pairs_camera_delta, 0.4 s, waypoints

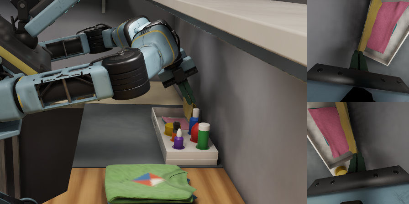R 114 -8 1263, 44 85 28, 90 -44 -4, 2. L 100 -51 1398, 44 85 30, -89 45 4, 2. Base. Camera 1239, 5 -96 -28

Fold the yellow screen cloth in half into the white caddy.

R: position x=+11 y=+4 z=-3 rotation rx=-0.1 ry=+0.1 rz=-0.8 grip=-1 | L: position x=+11 y=+6 z=-2 rotation rx=-0.2 ry=+0.2 rz=-0.8 grip=+1 | base forward=+0 left=+0 turn_left=+0.0
